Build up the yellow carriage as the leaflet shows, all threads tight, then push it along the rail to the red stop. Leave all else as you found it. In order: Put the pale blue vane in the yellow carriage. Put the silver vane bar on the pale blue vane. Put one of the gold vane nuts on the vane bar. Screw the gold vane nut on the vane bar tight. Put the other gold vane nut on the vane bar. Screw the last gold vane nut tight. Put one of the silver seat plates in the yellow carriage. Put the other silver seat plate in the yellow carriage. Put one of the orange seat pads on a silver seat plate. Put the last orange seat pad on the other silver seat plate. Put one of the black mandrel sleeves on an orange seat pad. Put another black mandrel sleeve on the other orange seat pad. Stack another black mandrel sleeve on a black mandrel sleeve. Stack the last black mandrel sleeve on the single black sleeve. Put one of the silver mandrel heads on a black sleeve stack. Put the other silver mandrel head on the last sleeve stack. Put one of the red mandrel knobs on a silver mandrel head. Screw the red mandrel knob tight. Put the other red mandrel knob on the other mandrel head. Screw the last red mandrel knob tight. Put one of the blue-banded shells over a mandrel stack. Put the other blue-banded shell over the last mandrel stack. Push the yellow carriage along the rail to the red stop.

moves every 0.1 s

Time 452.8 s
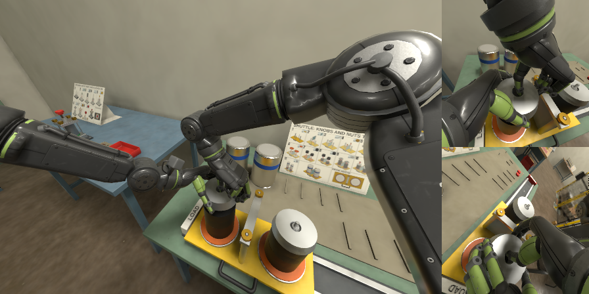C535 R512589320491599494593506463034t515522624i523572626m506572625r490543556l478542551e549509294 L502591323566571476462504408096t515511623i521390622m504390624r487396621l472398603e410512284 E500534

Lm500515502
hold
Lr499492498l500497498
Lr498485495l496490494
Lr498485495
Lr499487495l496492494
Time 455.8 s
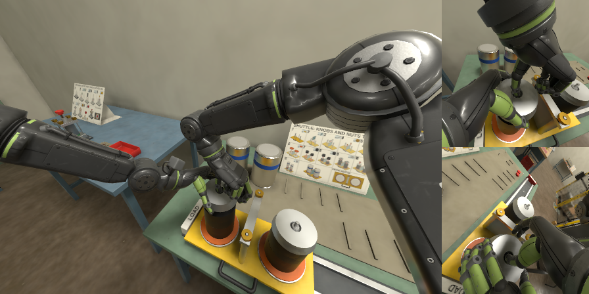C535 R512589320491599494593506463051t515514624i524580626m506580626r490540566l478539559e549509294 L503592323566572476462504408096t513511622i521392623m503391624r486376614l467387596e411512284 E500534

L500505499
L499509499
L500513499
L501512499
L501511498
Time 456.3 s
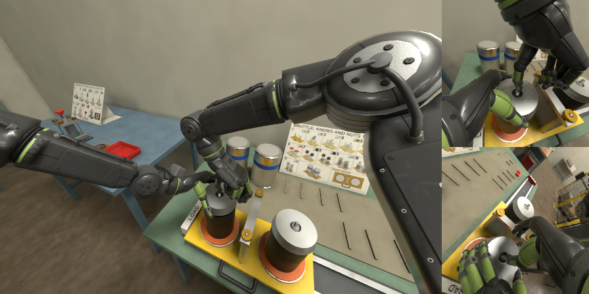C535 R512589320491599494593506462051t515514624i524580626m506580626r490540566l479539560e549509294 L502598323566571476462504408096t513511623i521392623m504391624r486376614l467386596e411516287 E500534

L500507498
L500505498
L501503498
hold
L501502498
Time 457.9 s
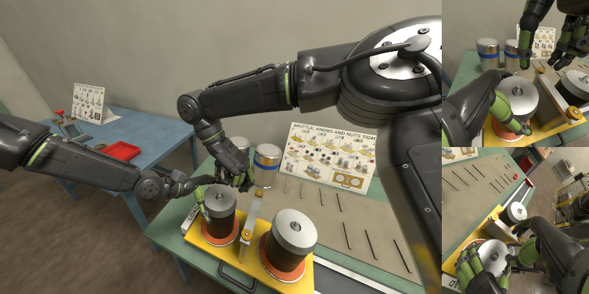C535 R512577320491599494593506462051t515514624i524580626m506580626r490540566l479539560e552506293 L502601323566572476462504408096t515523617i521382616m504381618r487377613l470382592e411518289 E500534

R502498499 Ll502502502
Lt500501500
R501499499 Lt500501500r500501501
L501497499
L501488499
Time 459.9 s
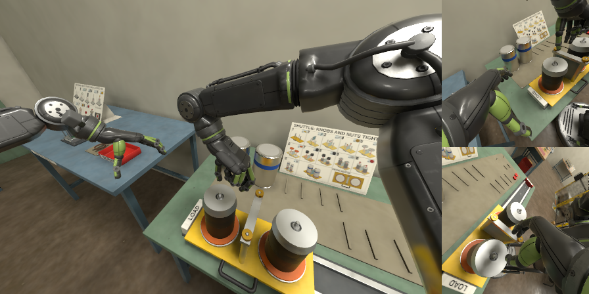C535 R512576320491599494593506462051t515514624i524580626m506580626r490540566l479539560e552506293 L440573336530593477432504427096t515524616i521382616m504381618r487381614l472384594e379537262 E500534

L457488509505508508500
L463489508504507507500e504493504
L473492506503505506500
L481494503502503505500
L491496501501502503500
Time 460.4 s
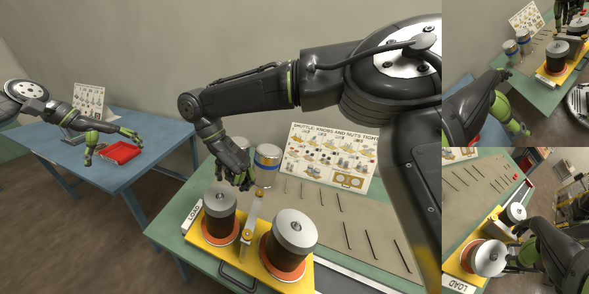C535 R512576320491599494593506462051t515514624i524580626m506580626r490540566l479539560e552506293 L421569340517597481424501435096t515524616i521382616m504381618r487381614l472384594e380535263 E500534

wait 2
L501499499
hold
L502499499
L503498499
L505496499500501501500e501503505
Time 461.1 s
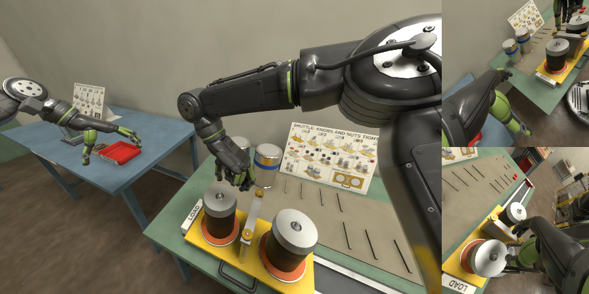C535 R512576320491599494592506462051t515514624i524580626m506580626r490540566l479539560e552506293 L420568340516597482423500436096t515524616i521382616m504381618r487381614l472384594e381535264 E500534

L506494500500502501500e502506507
L507494500500503501500e502508507
L508493500500503501500e503508510
L508492500500503501500e503508509
L508492499501502501500e502510508
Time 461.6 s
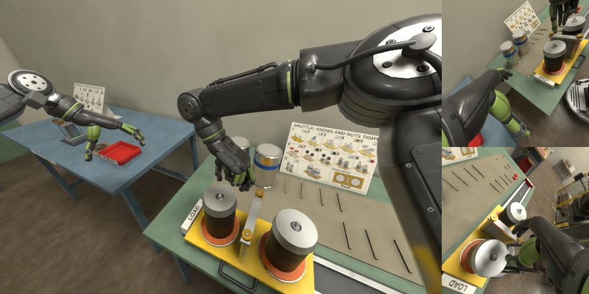C535 R512576320491599494593506462051t515514624i524580626m506580626r490540566l479539560e552506293 L423565341513597481420499440096t515524616i521382616m504381618r487381614l472384594e382539268 E500534

L506492499501501501500e502513509
L504493499500501501500e503513509
L502493499e504515511
L501493499500500500500e503516508
L499494499500499499500e503515508
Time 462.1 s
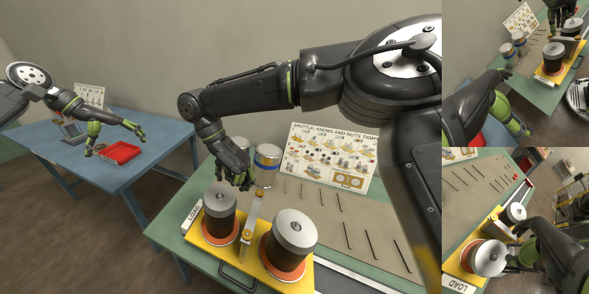C535 R512576320491599494593506462051t515514624i524580626m506580626r490540566l479539560e552506293 L424562341511598481420498441096t515524616i521382616m504381618r487381614l472384594e383546273 E500534

L497495499500498499500e502514505
L495497498500497499500e502514506
L495497498500497499500e502514505
L495498498500498499500e502513504
L496498498500498499500e501507503
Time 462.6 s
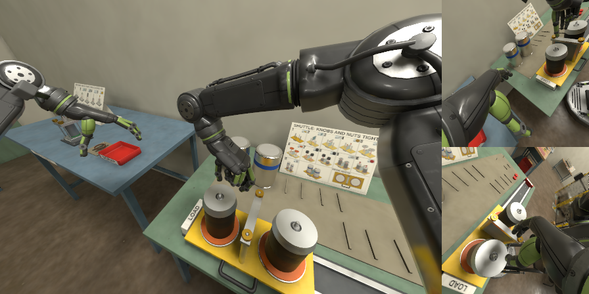C535 R512576320491599494593506462051t515514624i524580626m506580626r490540566l479539560e552506293 L421561341515597482423500437096t515524616i521382616m504381618r487381614l472384594e384554275 E500534

L498499498499498499500e500505500
L499498498e500504501
L500499498
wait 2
Ri499501500m500499499
Rt500495501i498507501m499491497
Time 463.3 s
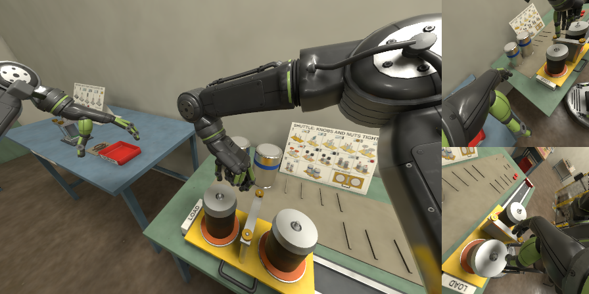C535 R512576320491599494592506462051t515514624i523580626m506579625r490540566l479539560e552506293 L420561340516597481424500435096t515524616i521382616m504381618r487381614l472384594e384556275 E500534

Rt500486501i495516500m499474482
Rt501478500i495519500m499467463
Rt501479498i494519497m500474458
Ri498511498m500489468
Ri497505498m501497487
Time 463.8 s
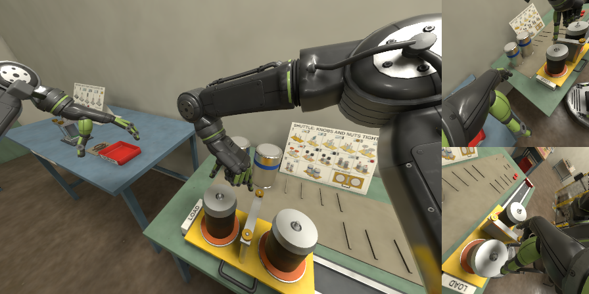C535 R512576320491599494592506462070t515489623i517604625m505544579r490540566l479539560e552506293 L420561340516597481424500435096t515524616i521382616m504381618r487381614l472384594e384555275 E500534

Rm501499494
Rm501500497
R501494499t499510501i499490501
R502485499t500511501i500489501
R504477499501499500500t500514501i500484501
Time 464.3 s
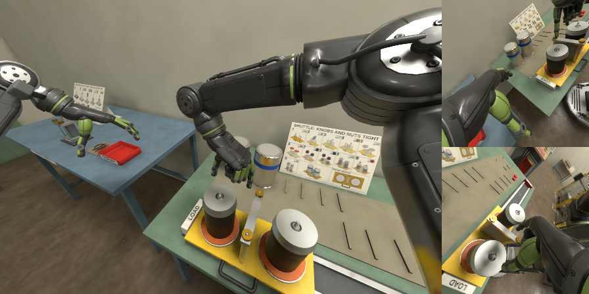C535 R512572320491599494593506463057t515497624i515595625m506544575r490540566l479539560e553505292 L420561340516597481424500435096t515524616i521382616m504381618r487381614l472384594e384555275 E500534

R507474500501497500500t500512500i500487500
R512478501500494500500t500513500i500488500
R518488503500491500500t500506500i500494500
R524500505501487500500t500505500i500496500
R530511506501484500500t500506500i500493500m500500499
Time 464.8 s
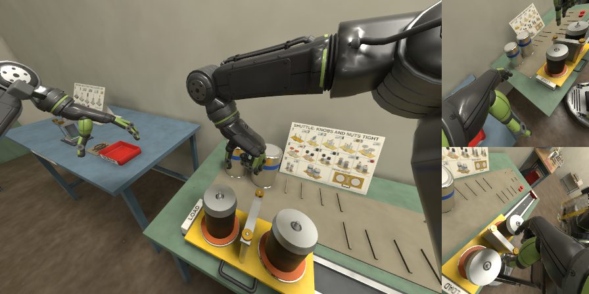C535 R521566322492599494598507479038t515510624i515582625m506544575r490540566l479539560e560501289 L420561340516597481424500435096t515524616i521382616m504381618r487381614l472384594e384555275 E500534

R533518506501483500500t500502500i500499500
R534520507502483500500t500507500i500492500l500500499
R534520507502482500500t500499500i500503500l500499500
R534521507501482500500m500500501
R534521507501482500500
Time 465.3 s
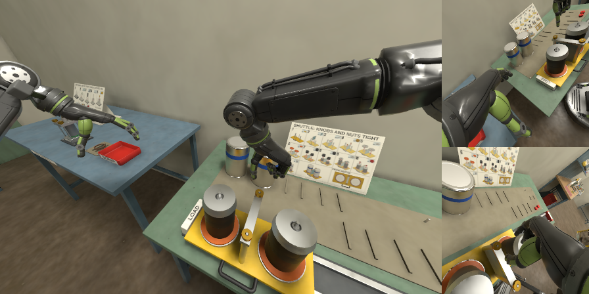C535 R540578327494600493599507513034t515513624i515580625m506544574r490540566l479539560e577504289 L420561340516597481424500435096t515524616i521382616m504381618r487381614l472384594e384556275 E500534

R534521507502482500500
R534520507502483500500
R534520507501483500500
R534520507501482500500
R534521506502482500500e539524492
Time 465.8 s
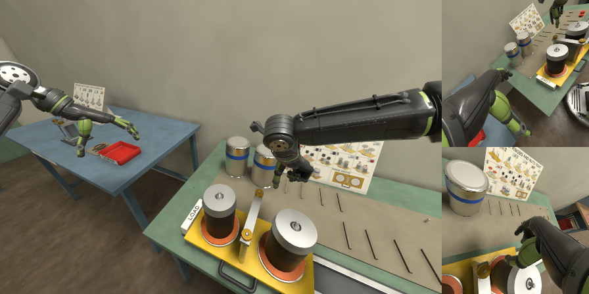C535 R558590331496600493588507546035t515512624i515581625m506544575r490540566l479539560e596511286 L420561340516597481424500435096t515524616i521382616m504381618r487381614l472384594e384556275 E500534

R534521506502482500500e543533491
R534521507502483500500e542536487
R535521507502483500500e538535482
R534520507502482500500e536534478
R534520507502482500500e533534475
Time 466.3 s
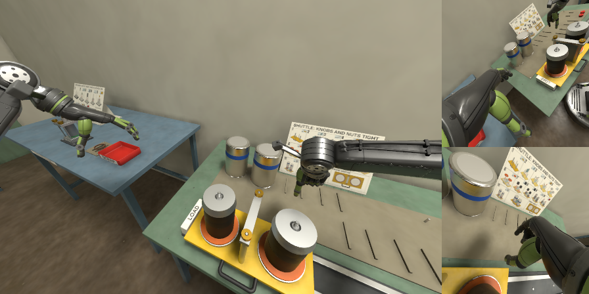C535 R576602335497600494567506574035t515512624i515581625m506544575r490540566l479539560e618530277 L419561340516597481424500435096t515524616i521382616m504381618r487381614l472384594e383556275 E500534

R534520507502483500500e529533473
R535521507502483500500
R534521507502482500500e521526471
R533521507502482500500e517526473
R534520507502482500500e513521475
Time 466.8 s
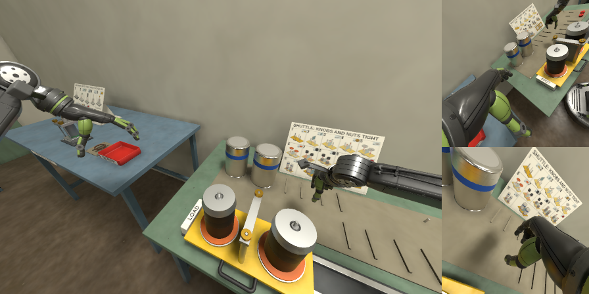C535 R594615340499600495539505592035t515512624i515581625m506544575r490540566l479539560e631546262 L419561340516597481424500435096t515524616i521382616m504381618r487381614l472384594e383556275 E500534

R534520507502482500500e510514477
R533520507502482500500e507512482
R533521507501482500500e505513487
R533521507501483500500
R533521507502483500500
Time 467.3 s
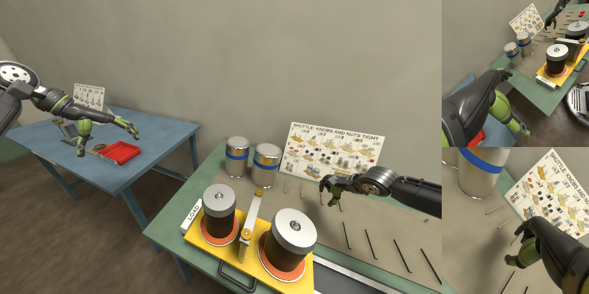C535 R612627344500600497506503600035t515512624i515581625m506544575r490540566l479539560e635553253 L419561340516597481424500435096t515524616i521382616m504381618r487381614l472384594e383555275 E500534

R532520508502482500500
R531519507502483500500
R528516506502485500500
R523513505502487500500
R517510504501490500500
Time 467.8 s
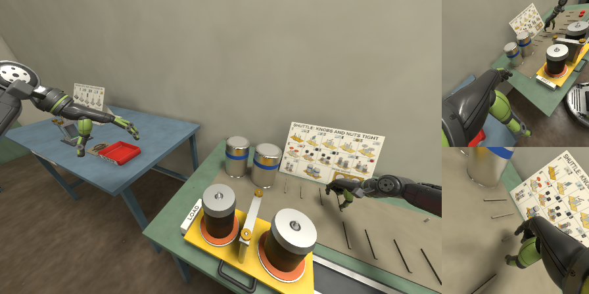C535 R628636348499600499478501597035t515512624i515581625m506544575r490540566l479539560e634556256 L419561340516597481424500435096t515524616i521382616m504381618r487381614l472384594e383555275 E500534

R510506502501494499500
R504501500501497499500
hold
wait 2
R499499499
hold
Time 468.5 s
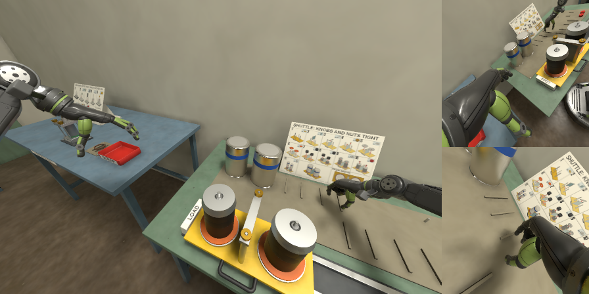C535 R629638348500600500474500596035t515512624i515581625m506544575r490540566l479539560e634558258 L419561340516597481424500435096t515524616i521382616m504381618r487381614l472384594e383555275 E500534

R498499499
R498499499
hold
R499499499
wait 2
B500497493
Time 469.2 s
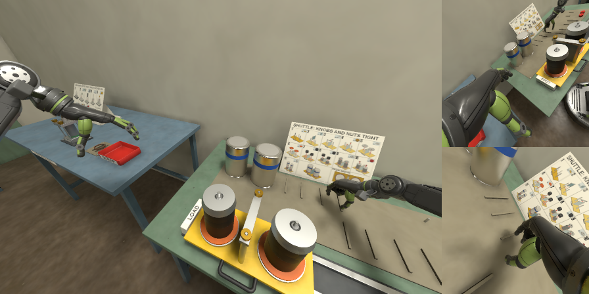C535 R629638348500600500474500596035t515512624i515581625m506544575r490540566l479539560e634558258 L419561340516597481424500435096t515524616i521382616m504381618r487381614l472384594e383555275 E500534

B499490479
B498483463
B498476450
B497471440
B497469434
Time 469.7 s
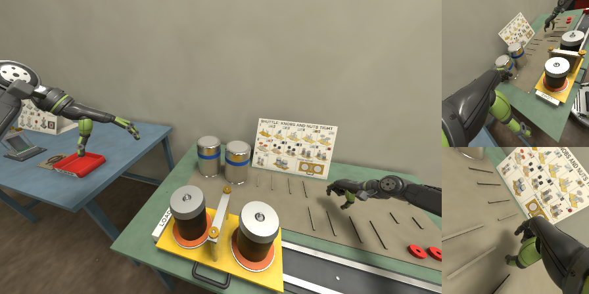C535 R629638348500600499474501596035t515512624i515581625m506544575r490540566l479539560e631558261 L420561340516597481424500436096t515524616i521382616m504381618r487381614l472384594e380555272 E500534

B496468431
B496469432
B497471438
B497476448
B498482461
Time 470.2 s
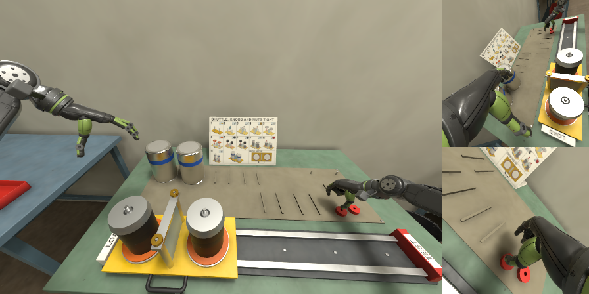C535 R628638348500600500474500596035t515512624i515581625m506544575r490540566l479539560e631558259 L419560340515597481424499436096t515524616i521382616m504381618r487381614l472384594e380555273 E500534

B499488475
hold
hold
hold
hold
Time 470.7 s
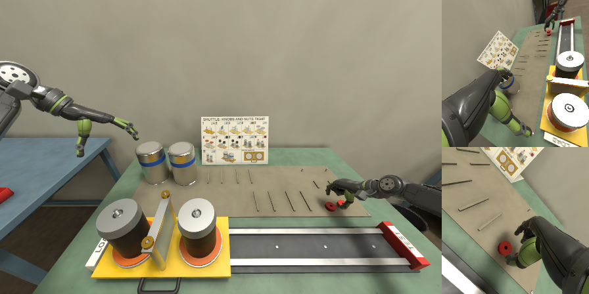C535 R629637348500600500474500596035t515512624i515581625m506544575r490540566l479539560e634558258 L419561340516597481424500435096t515524616i521382616m504381618r487381614l472384594e384555275 E500534

hold
hold
hold
hold
hold
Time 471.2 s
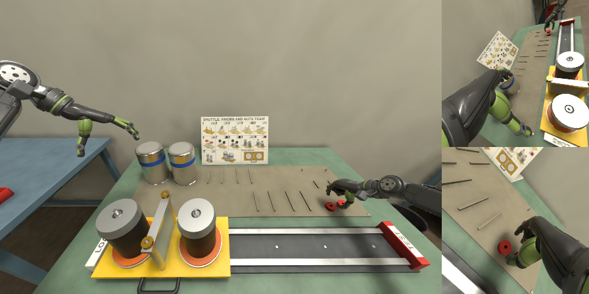C535 R629638348500600500474500596035t515512624i515581625m506544575r490540566l479539560e633558258 L419561340516597481424500435096t515524616i521382616m504381618r487381614l472384594e383555275 E500534

R501506499
R502513499
R501517499
R501518499
R500517499
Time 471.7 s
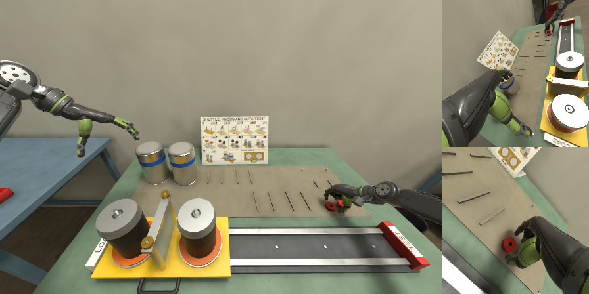C535 R630646348500600499474501596035t515512624i515581625m506544575r490540566l479539560e632561260 L419561340516597481424500435096t515524616i521382616m504381618r487381614l472384594e383555275 E500534

R499513499
R499507499
R500502499
hold
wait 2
Rt500506500i500494500
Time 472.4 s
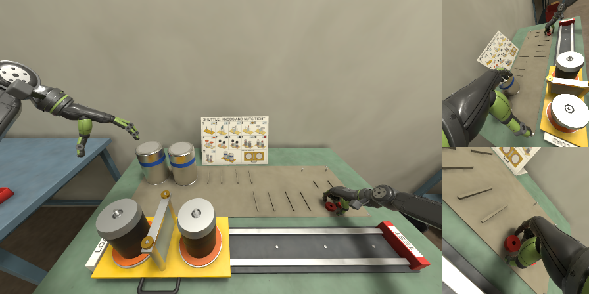C535 R630649348500600500474500596035t515512624i515581625m506544575r490540566l479539560e632563261 L419561340516597481424500435096t515524616i521382616m504381618r487381614l472384594e383555275 E500534

Rt500512500i500488500
Rt500512500i500488500
Rt500504500i500496500
Rt500503499i500496499m500500499l500501499
Rt501509498i501491498m500500497r500500497l500500498
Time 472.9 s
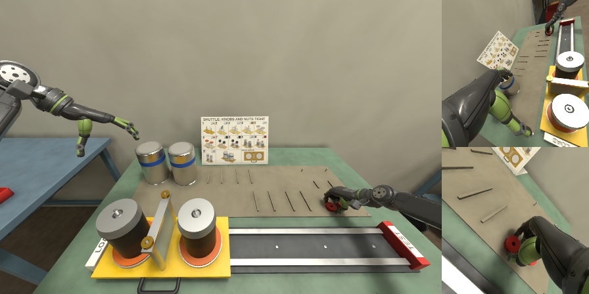C535 R630649348500600500474500596024t515520624i515573625m507544574r490540566l479539559e632563261 L419561340516597481424500435096t515524616i521382616m504381618r487381614l472384594e383555275 E500534

Rt501513497i502487497l501500497
Rm500500497r500500497l501501497
Rt501514497i502486497m500500497r500500497l501501497
Ri501486497m500500497r500500497
Rm500500497r500500497l500500498
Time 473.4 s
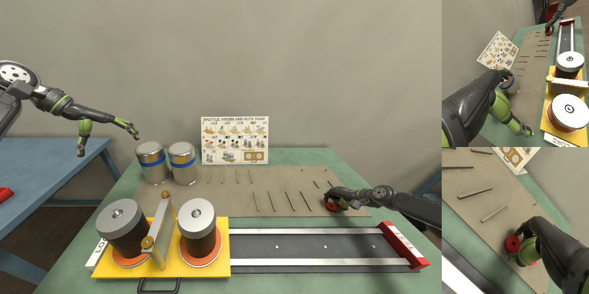C535 R630649348500600500474500596022t515521624i515572625m507544569r490540561l479540555e632563261 L419561340516597481424500435096t515524616i521382616m504381618r487381614l472384594e383555275 E500534

Rm500500497r500500497l500500498
hold
R500498499m500500497r500501498l500501498
hold
Rm500500497r500501498l500501498
hold
